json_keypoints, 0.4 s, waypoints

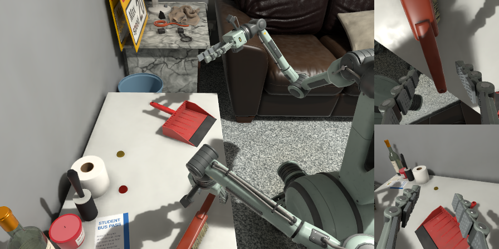R 509 -477 296, 89 32 -31, 19 -91 -37, 58. L 588 -22 84, -20 -24 -95, 77 -64 0, 66. Camera 744 424 782, -14 -74 -66, -98 18 0
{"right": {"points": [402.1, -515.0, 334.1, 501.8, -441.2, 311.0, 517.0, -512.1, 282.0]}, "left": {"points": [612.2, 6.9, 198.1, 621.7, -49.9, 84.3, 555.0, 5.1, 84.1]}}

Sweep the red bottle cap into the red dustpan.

{"right": {"points": [472.3, -553.5, 277.2, 560.0, -471.5, 239.1, 562.5, -531.7, 192.0]}, "left": {"points": [570.7, -44.2, 221.1, 612.4, -61.0, 101.7, 545.6, -6.1, 101.9]}}
